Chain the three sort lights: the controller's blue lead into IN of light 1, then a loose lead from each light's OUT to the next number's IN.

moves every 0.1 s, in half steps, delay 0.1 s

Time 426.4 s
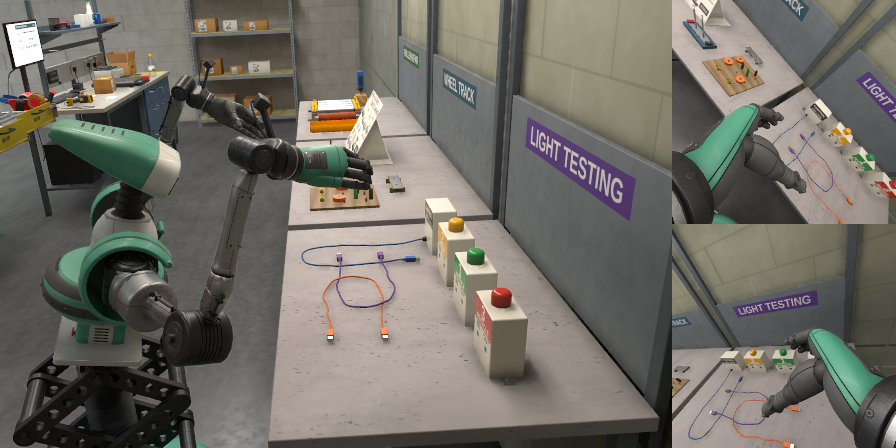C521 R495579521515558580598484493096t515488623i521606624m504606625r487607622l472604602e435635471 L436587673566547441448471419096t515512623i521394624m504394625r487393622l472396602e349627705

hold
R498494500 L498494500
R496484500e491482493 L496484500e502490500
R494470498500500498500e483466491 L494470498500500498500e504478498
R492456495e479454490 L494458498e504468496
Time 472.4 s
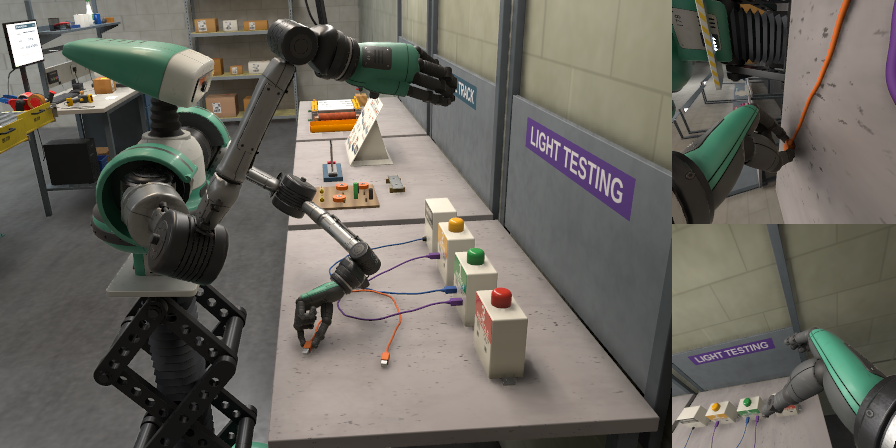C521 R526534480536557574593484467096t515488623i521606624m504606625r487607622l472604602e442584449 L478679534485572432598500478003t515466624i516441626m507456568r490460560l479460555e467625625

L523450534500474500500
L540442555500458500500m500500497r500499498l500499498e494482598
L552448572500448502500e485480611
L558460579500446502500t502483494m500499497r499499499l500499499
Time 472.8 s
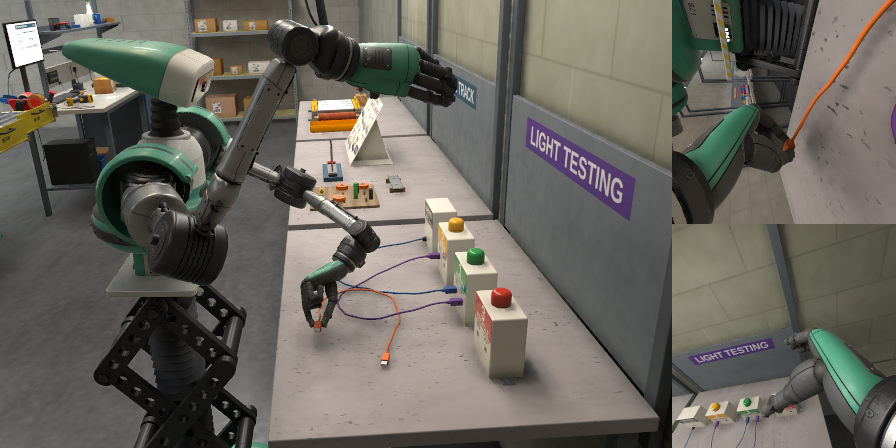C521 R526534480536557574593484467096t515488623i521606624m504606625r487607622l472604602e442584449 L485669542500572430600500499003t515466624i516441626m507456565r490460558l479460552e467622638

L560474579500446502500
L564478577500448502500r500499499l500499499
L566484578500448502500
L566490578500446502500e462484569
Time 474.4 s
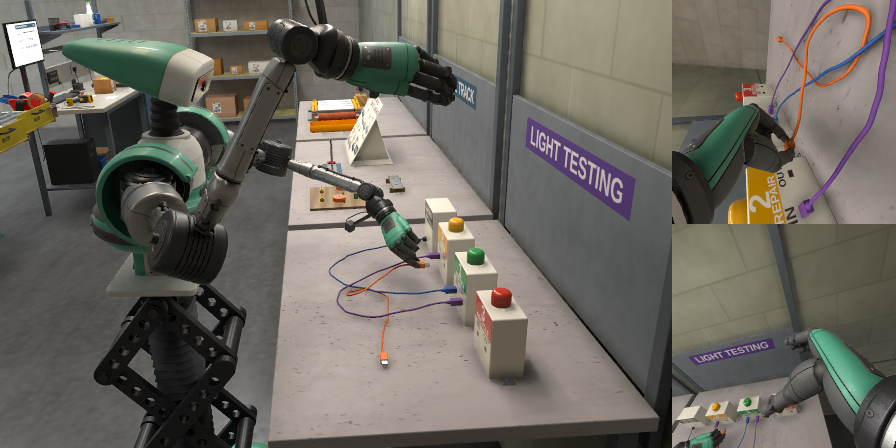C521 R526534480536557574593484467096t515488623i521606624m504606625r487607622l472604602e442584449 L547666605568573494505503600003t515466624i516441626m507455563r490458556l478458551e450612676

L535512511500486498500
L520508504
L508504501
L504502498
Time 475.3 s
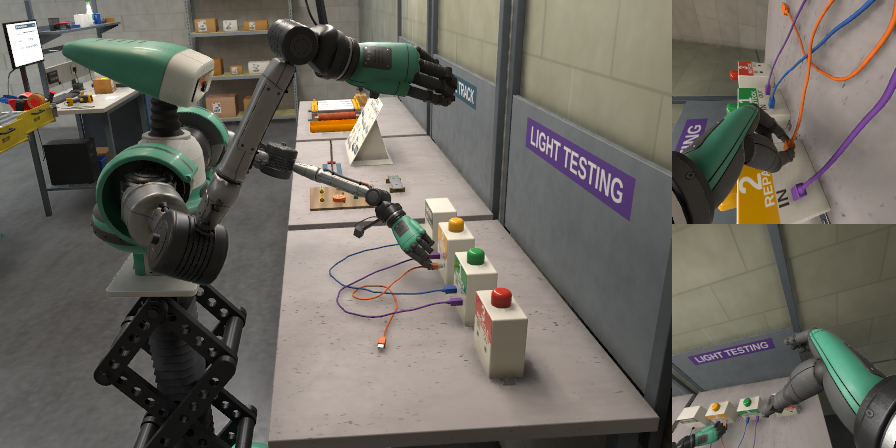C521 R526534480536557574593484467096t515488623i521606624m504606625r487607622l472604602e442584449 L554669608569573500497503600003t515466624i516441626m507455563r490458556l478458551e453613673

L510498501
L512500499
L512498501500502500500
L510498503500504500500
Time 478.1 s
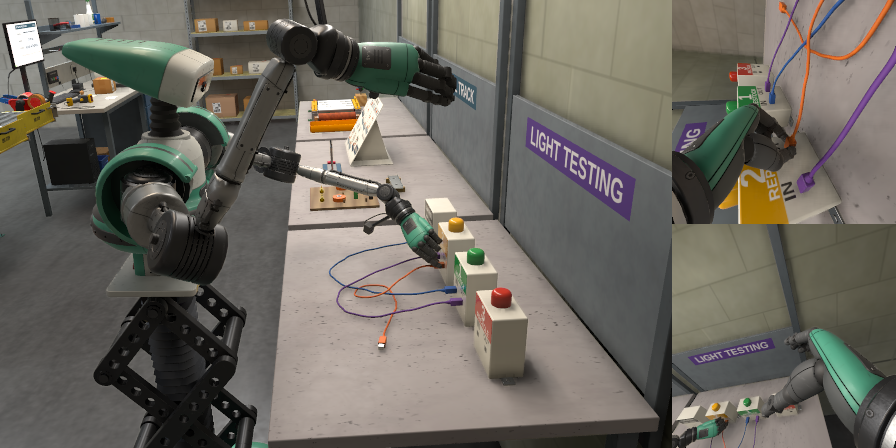C521 R526534480536557574593484467096t515488623i521606624m504606625r487607622l472604602e442584449 L559668609569572498502501600001t519464624i517439626m507455563r490457556l478458551e456615668

Lt499482493i503521492
Li503520493
Lt500483494i503519493
Lt500487496i502515495
Lt500496499i501505499
L500498500t500501500i500499500
hold
L498496500t500501500i500499500
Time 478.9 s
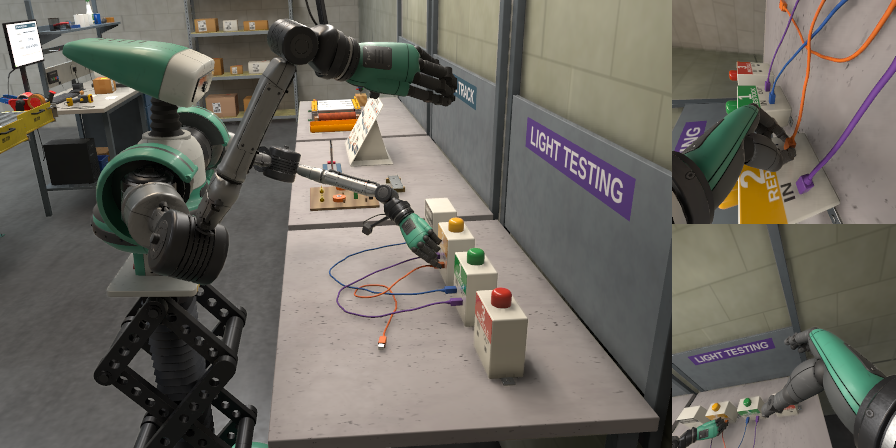C521 R526534480536557574593484467096t515488623i521606624m504606625r487607622l472604602e442584449 L559668609569572499501501600004t518466625i515438626m507455563r490457556l478458551e455615669

L486486501t500502500i500498500e495484516
L472472502t500505499i500495499m500500502r500501501l500501501
L452458500500500506500t498511499i499491499r500500503
L436450499499500512500t498509500i500493499m500501507r500502506l501502505
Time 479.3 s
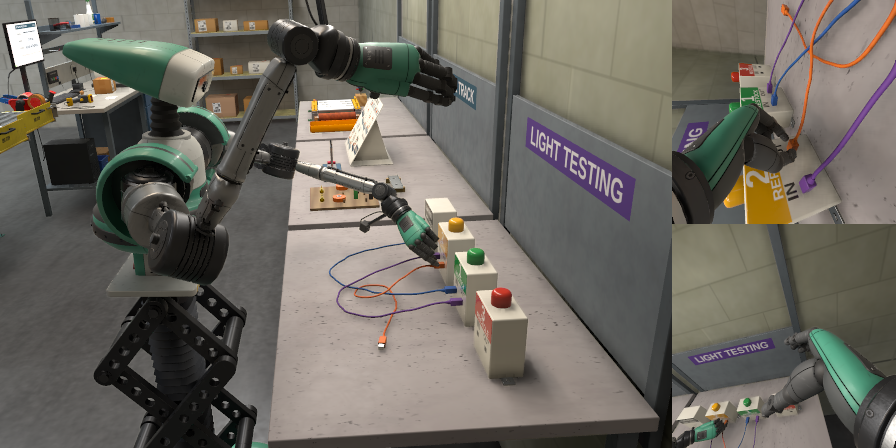C521 R526534480536557574593484467096t515488623i521606624m504606625r487607622l472604602e442584449 L556665609569572499501501600008t518469624i515435626m507455563r490457556l478459551e454612672

L428446498501500516500i500496500m500500506r500501503l501501504
L426446498501500518500t499502500m499500506r501503504
L426448498500500520500m499500505r500502504l500500502
L428448498500500520500t499500500r500501503
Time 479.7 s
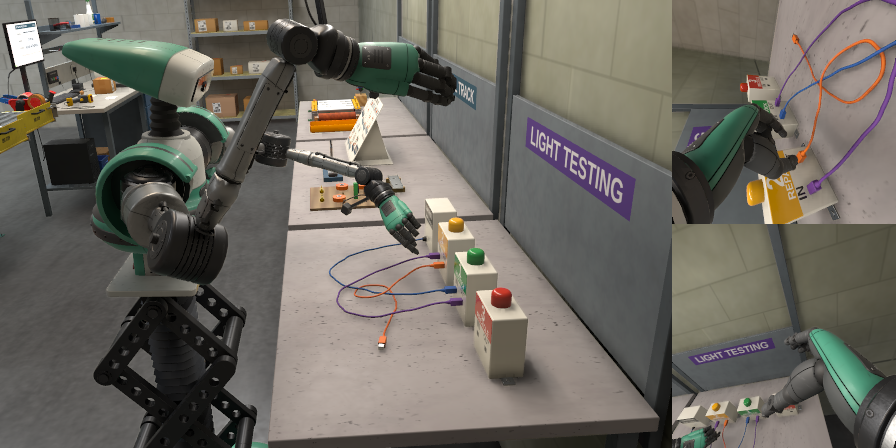C521 R526534480536557574593484467096t515488623i521606624m504606625r487607622l472604602e442584449 L540654608561580498501502600020t516478624i515428625m506456571r490460562l478460556e446603682

L440452499499500518500m500500502r500500502l500500502
L452460498499500514500e485474517
L468470499499500512500m500500501r500499501l501500502
L480480500r500499501
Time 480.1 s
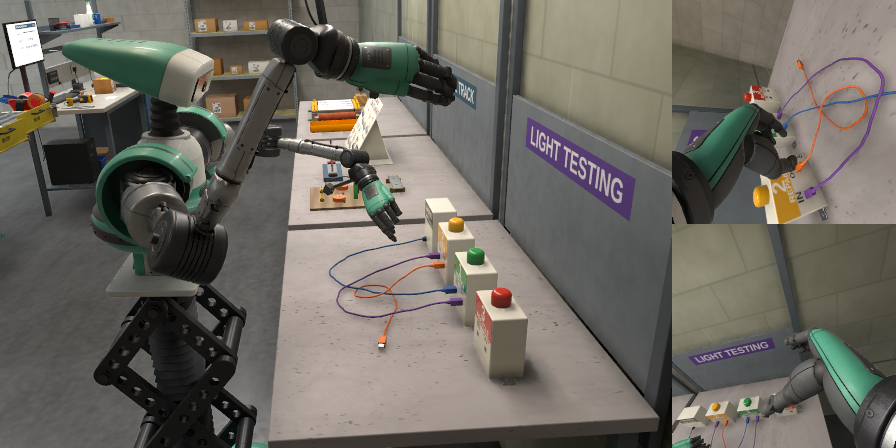C521 R526534480536557574593484467096t515488623i521606624m504606625r487607622l472604602e442584449 L529645608552585498501502600020t515478624i515428626m506456574r490461565l478460558e443599686

L490490499500500504500
hold
hold
hold
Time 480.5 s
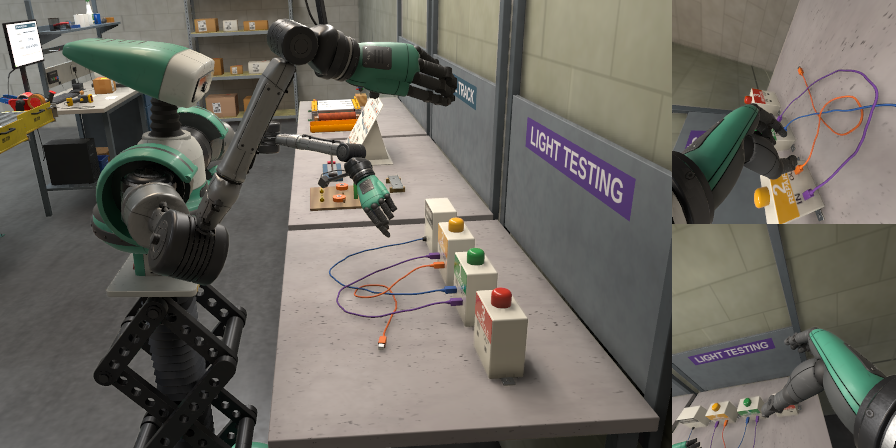C521 R526534480536557574593484467096t515488623i521606624m504606625r487607622l472604602e442584449 L526643607549587498500503600020t515478624i515428626m506457574r490460566l479461559e442598686

B500499497
B498495488
B496490474
B493485459
B491481447
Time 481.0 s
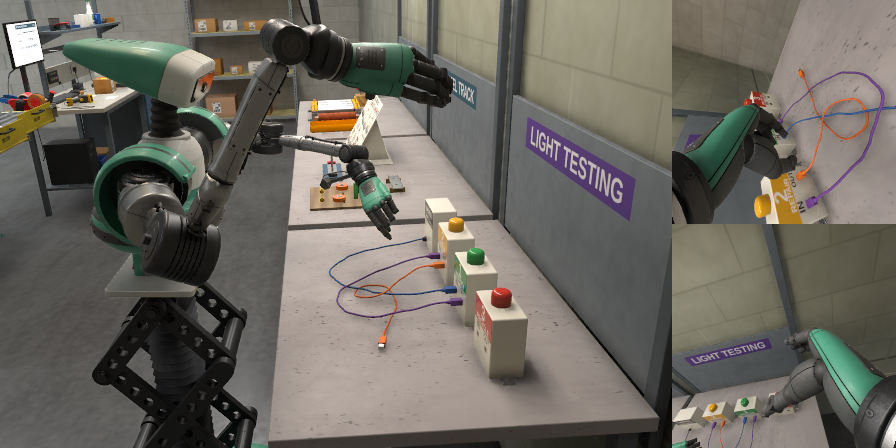C521 R523534476538558572592484464096t515488623i521606624m504606625r487607622l472604602e438584446 L527643602549587495504503600020t515478624i515428626m506457574r490460566l479461559e446598683

B489478437
B487475430
B486473425
B486472422
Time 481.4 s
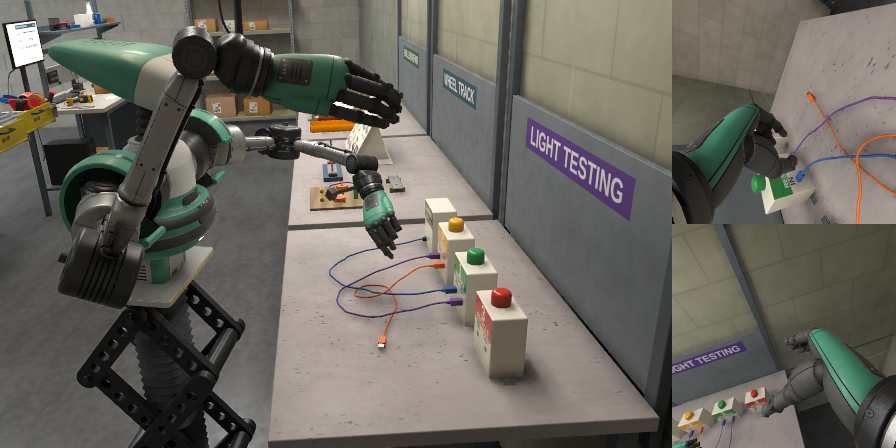C521 R496534442552557563583484446096t515488623i521606624m504606625r487607622l472604602e403584429 L526643565547587486524503597020t515478624i515428626m506457574r490460566l479461559e464598658

B486473422
B487474425
B488476431
B490478440
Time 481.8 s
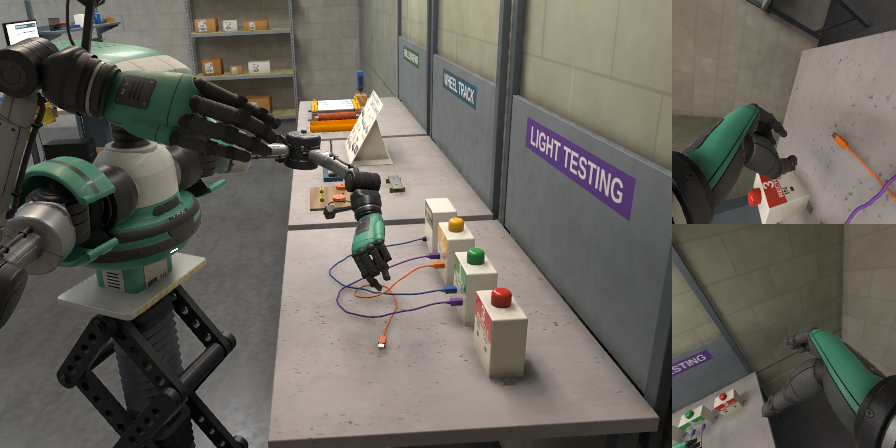C521 R464534415564557552571484431096t515488623i521606624m504606625r487607622l472604602e375584422 L517643531544587477542502591020t515478624i515428626m506457574r490460566l479461559e474598638

B491482451
B494487463
B496492476
hold
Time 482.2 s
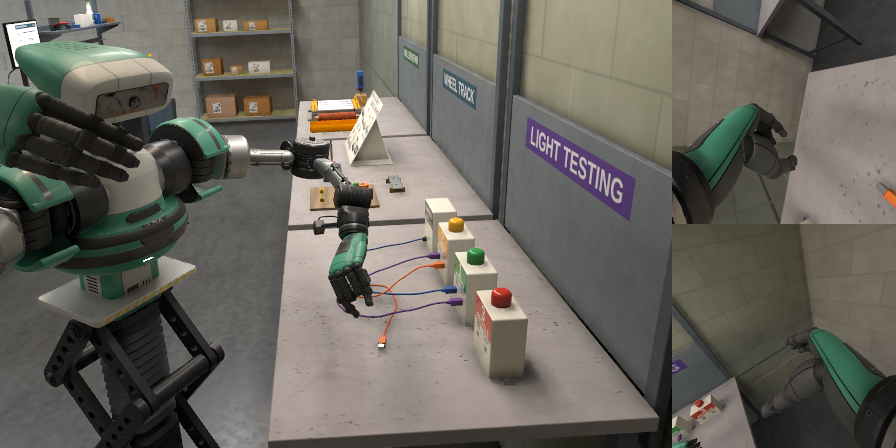C521 R436534399571557542560484422096t515488623i521606624m504606625r487607622l472604602e350584420 L506643506540587471555502583020t515478624i515428626m506457574r490460566l479461559e480598618

hold
hold
hold
hold
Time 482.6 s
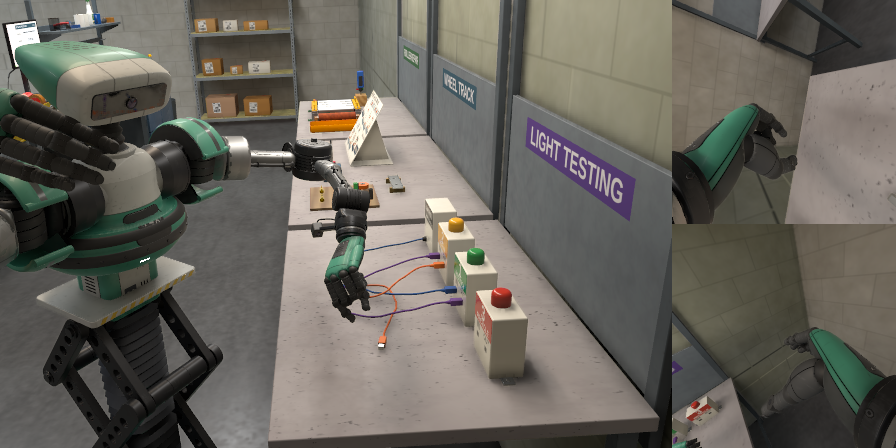C521 R434534399571557541559484421096t515488623i521606624m504606625r487607622l472604602e347584420 L506643504539587470556503583020t515478624i515428626m506457574r490460566l479461559e480598616

hold
hold
hold
hold
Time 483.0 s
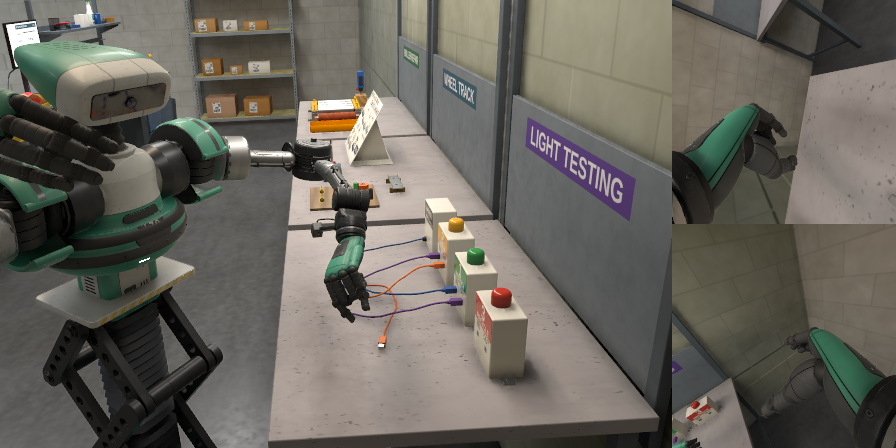C521 R434534398571557541559484421096t515488623i521606624m504606625r487607622l472604602e347584420 L505643503540587470556503583020t515478624i515428626m506457574r490460566l479461559e480598616

L507504515504510500500
L512510529510522503500
L520516546516536503500
L528522556520546506500
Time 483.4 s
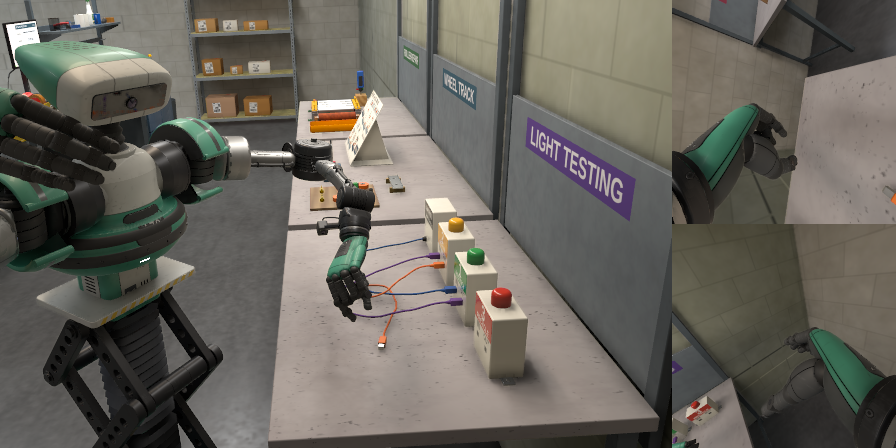C521 R434534399571557541559484421096t515488623i521606624m504606625r487607622l472604602e347584420 L507644507536589470564500577020t515478624i515428626m506457574r490460566l479461559e480598616

L531526563520552506500
L529528563517554507500
L529530563515556507500
L529534561513556507500
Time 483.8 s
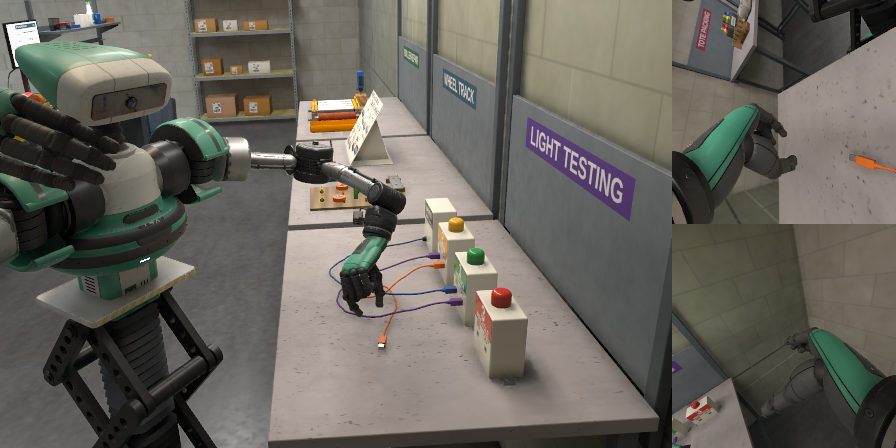C521 R434534399571557541559484421096t515488623i521606624m504606625r487607622l472604602e347584420 L513650520522593471588494548020t515478624i515428626m506457574r490460566l479461559e482600611

L529538559512556505500
L528542554512556505500e514504449
L526550550509556507500e513504443
L523554542507554507500
